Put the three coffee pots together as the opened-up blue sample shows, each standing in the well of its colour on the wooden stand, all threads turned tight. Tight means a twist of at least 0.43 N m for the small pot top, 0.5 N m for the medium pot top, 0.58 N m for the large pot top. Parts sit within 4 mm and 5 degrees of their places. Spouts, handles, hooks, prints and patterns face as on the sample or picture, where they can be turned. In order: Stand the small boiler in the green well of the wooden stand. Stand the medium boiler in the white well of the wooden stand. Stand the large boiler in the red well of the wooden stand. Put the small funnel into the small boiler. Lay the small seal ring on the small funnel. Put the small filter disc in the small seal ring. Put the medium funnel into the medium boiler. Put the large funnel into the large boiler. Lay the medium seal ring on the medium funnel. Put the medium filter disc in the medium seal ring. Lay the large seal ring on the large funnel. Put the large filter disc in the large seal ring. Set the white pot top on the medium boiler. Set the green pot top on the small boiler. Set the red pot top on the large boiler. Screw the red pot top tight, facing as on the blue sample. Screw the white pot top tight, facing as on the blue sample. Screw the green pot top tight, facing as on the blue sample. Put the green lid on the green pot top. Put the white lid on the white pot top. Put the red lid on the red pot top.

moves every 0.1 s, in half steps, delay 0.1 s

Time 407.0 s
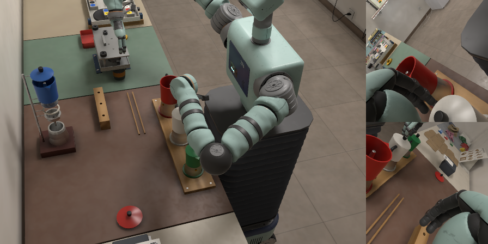C545 R448733584500600500520500402034t513516605i517562605m503563606e503671639 L511748516500600501511501401029t512481605i518438606m503440605e534713423

L489452472500486500500
L479480446500484500500
L468510422500484500500
L464528411500484500500
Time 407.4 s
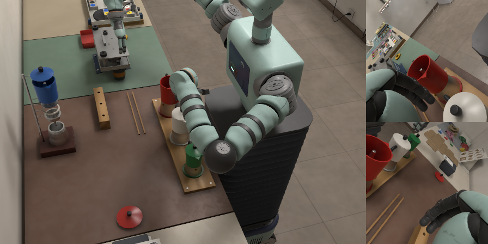C545 R448733584500600500520500402034t513516605i517562605m503563606e503671639 L508740509501600501520501402033t513483605i518437606m503438605e538708419

L464534411498484501500
L462536412498484501500
L463536414498484501500
L463536415498484501500
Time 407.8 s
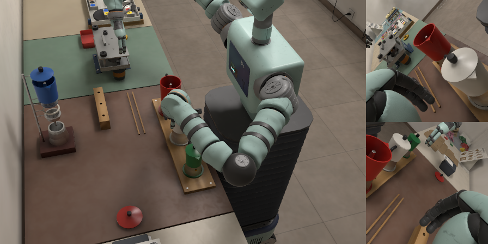C545 R448733584500600500520500402034t513516605i517562605m503563606e503671639 L499748490501600501532501405033t513483605i518437606m503438605e551710411

L463536415498484501500
L463536414498484501500
L462536412498484501500
L462536412498482501500
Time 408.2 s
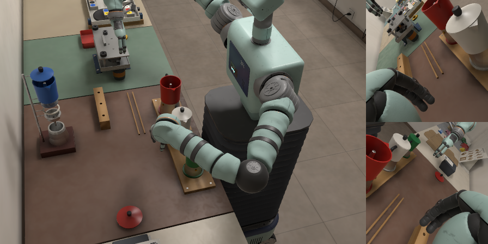C545 R448733584500600500520500402034t513516605i517562605m503563606e503671639 L490757471500600501543501410033t513483605i518437606m503438605e558713408

L463536414499482503500
L462536416499484503500
L462536416498484501500
L461536414498484501500
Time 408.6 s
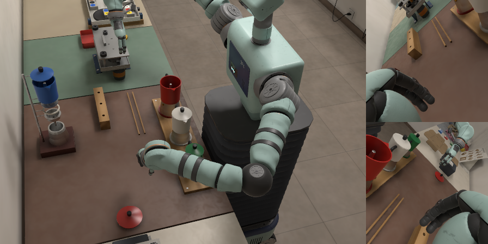C545 R448733584500600500520500402034t513516605i517562605m503563606e503671639 L481765451500600501554501416033t513483605i518437606m503438605e560716407

L463534415498484501500
L467532425498482501500
L471528434498482501500
L476522447498484501500
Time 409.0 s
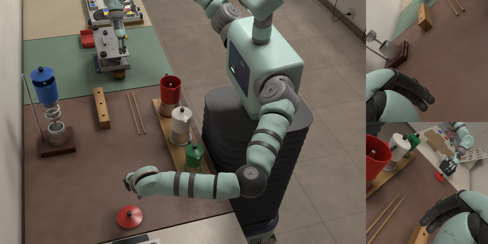C545 R448733584500600500520500402034t513516605i517562605m503563606e503671639 L472774432500600501565500424033t513483605i518437606m503438605e557719409

L482518464498486501500
L491508482498490501500
hold
hold
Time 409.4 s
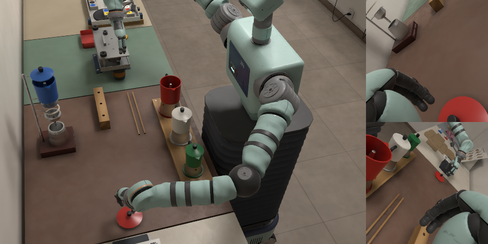C545 R448733584500600500520500402034t513516605i517562605m503563606e503671639 L468778423500600500572500431033t513483605i518437606m503438605e554722411

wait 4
L501496502
hold
hold
L501510504
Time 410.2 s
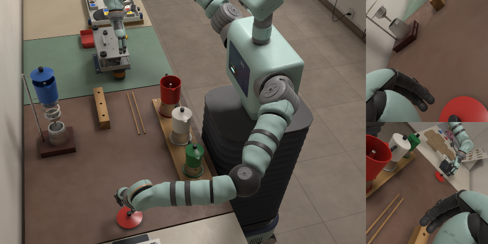C545 R448733584500600500520500402034t513516605i517562605m503563606e503671639 L468778424500600500572500431033t513483605i518437606m503438605e554722411

L502524506
L504532505
L504536505
L503530503
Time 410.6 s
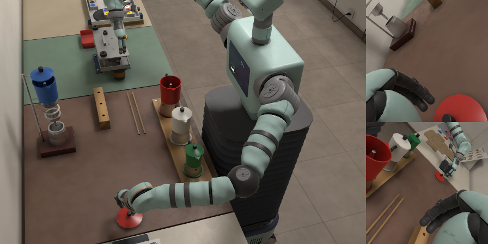C545 R448733584500600500520500402034t513516605i517562605m503563606e503671639 L468783424500600500572500431033t513483605i518437606m503438605e554724412

L503520501
L503512501
L503506501
L503502501
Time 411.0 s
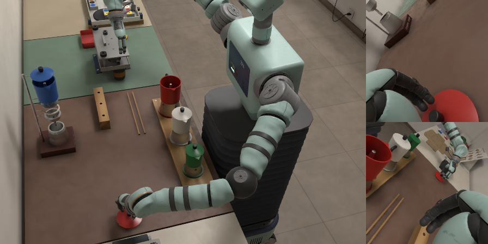C545 R448733584500600500520500402034t513516605i517562605m503563606e503671639 L468789425500600500572500431033t513483605i518437606m503438605e553727414

hold
hold
hold
Lt500494500i500507500m500504501
hold
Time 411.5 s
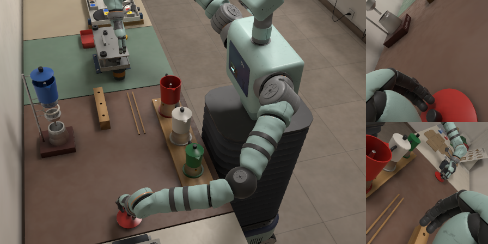C545 R448733584500600500520500402034t513516605i517562605m503563606e503671639 L468790425500600500572500431033t513483605i518438606m503438605e553728414

Lt500494500i500507500m500505500
Lt500495500i500507500m500506500
Lt500496500i500507500m500506500
Lt500496500i500507500m500506500
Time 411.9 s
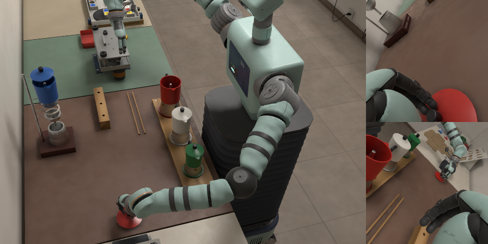C545 R448733584500600500520500402034t513516605i517562605m503563606e503671639 L468790425500600500572500431018t513476605i518447606m503444606e553728414

Lt500495500i500507500m500506500
Lt500499499i500502499m500506499
Lm500506500
Lm500506500
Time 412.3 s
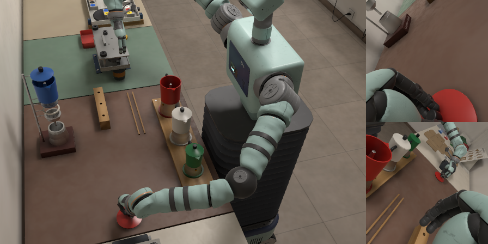C545 R448733584500600500520500402034t513516605i517562605m503563606e503671639 L468789425500600500572500431011t513475605i518451606m503451605e553727414

Lt500496499i500505499m500500499
Lt501490498i500508498m500500498
Lt501487497i499509498m500501498
hold
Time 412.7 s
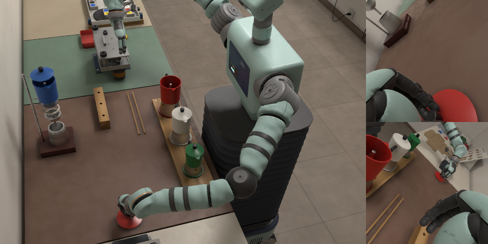C545 R448733584500600500520500402034t513516605i517562605m503563606e503671639 L468790425500600500572500431009t513474604i518452606m503452605e553728414

Lt501489497
Lt501490497
L502494499i500508497
L502486499
L503474501500504500500
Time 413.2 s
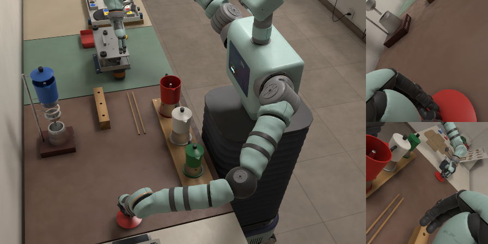C545 R448733584500600500520500402034t513516605i517562605m503563606e503671639 L468789425500600500572500431009t512474604i518452606m503452605e553727414

L503460501500508500500
L502442506501512502500
L505426513500514500500t502489497i499508497m501503499
L511426534500514500500t502487496i499509496m501504498
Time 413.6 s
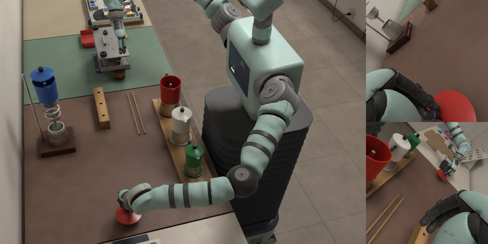C545 R448733584500600500520500402034t513516605i517562605m503563606e503671639 L468781425500600500568500427008t512473604i518453606m503452605e553723412

L517434566500514500500t503486496i499510496
L521446588500516500500
L525458598502516499500
L525464600502516499500
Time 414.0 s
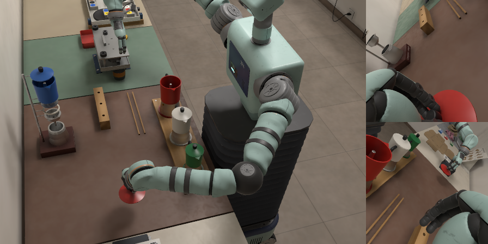C545 R448733584500600500520500402034t513516605i517562605m503563606e503671639 L471767438499600499559500420008t512473604i519453606m504452605e555716410

L525466600502516499500
L526466601502516499500
L524466602502516499500
L524466602502514499500
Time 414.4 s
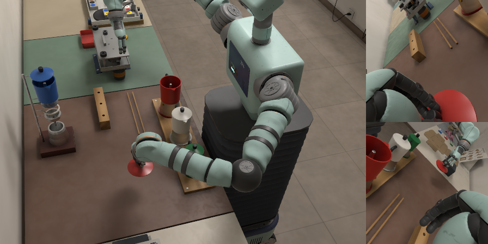C545 R448733584500600500520500402034t513516605i517562605m503563606e503671639 L476760460500600499549500413008t512473604i519453606m504452605e553714410

L526464601502514499500
L525464600500516500500
L525466600500516500500
L525466600502516499500
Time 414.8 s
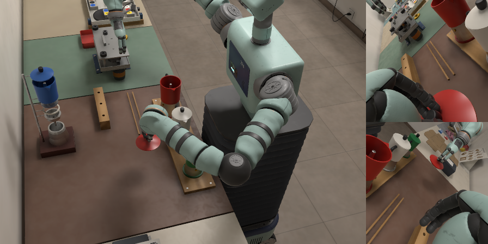C545 R448733584500600500520500402034t513516605i517562605m503563606e503671639 L482753482500600499539499408008t512473604i519453606m504452605e545712414

L525464600502516499500
L525464600503516501500
L526466597503514501500
L526466597500514500500
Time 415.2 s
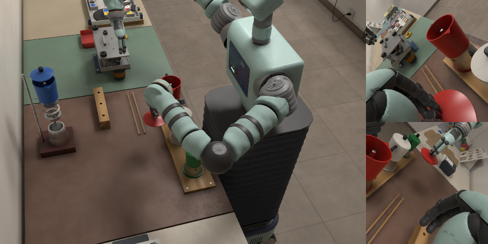C545 R448733584500600500520500402034t513516605i517562605m503563606e503671639 L487746505500600500528500404008t512473604i519453606m504452605e534710423

L527464599500516500500
L525464598502516499500
L525466598502514499500
L526466597503514501500t504486495i498510496
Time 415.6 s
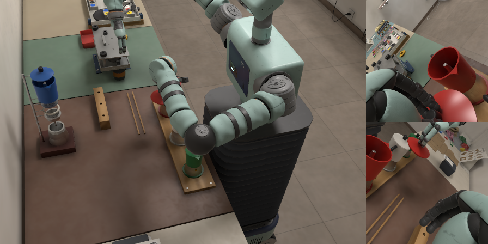C545 R448733584500600500520500402034t513516605i517562605m503563606e503671639 L492738527500600499516499401008t512473604i519453606m504452605e522707438

L526466597503516501500
L525482589501516502500
L521508578501514502500
L516528552502514499500
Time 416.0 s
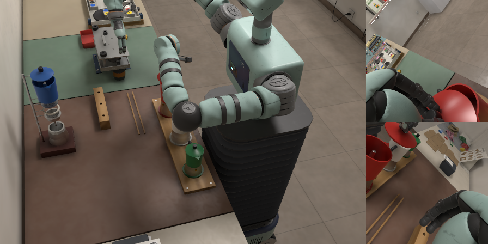C545 R448733584500600500520500402034t513516605i517562605m503563606e503671639 L497733548500600499504499400008t514473604i518452606m504453605e513702456

L509540522502516499500
L503534503503512501500t501489497i499510497
L503514497t500491498i499508497m500503499
hold
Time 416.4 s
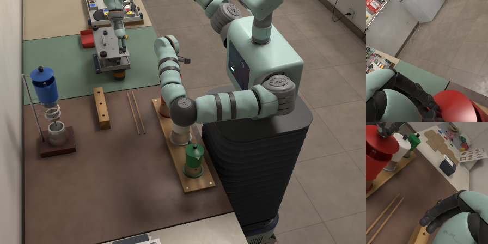C545 R448733584500600500520500402034t513516605i517562605m503563606e503671638 L499741556500600500494500400008t515473604i518452606m504453605e512707463

Lt500490497m500502499
hold
hold
hold
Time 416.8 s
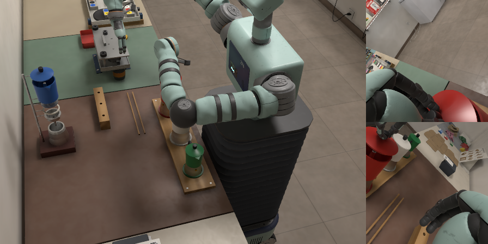C545 R448733584500600500520500402034t513516605i517562605m503563606e503671639 L499741556500600500494500400008t514474605i518452606m504452605e512708462

L502496495
hold
hold
hold
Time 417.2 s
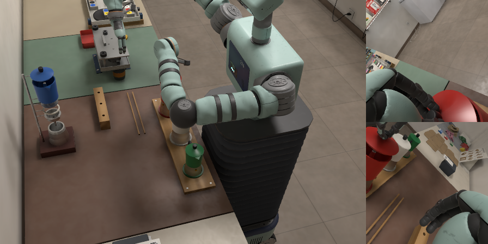C545 R448733584500600500520500402034t513516605i517562605m503563606e503671639 L499741555500600500494500400009t514473605i518452606m504452605e512708462

L505512502
L505524507502500499500
L504522505
L503514501
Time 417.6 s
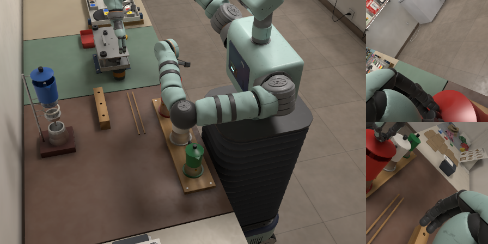C545 R448733584500600500520500402034t513516605i517562605m503563606e503671639 L500744556500600501494501400009t514473605i518452606m504452605e512710462

L504508499
L503504497t499490497
hold
L504498499
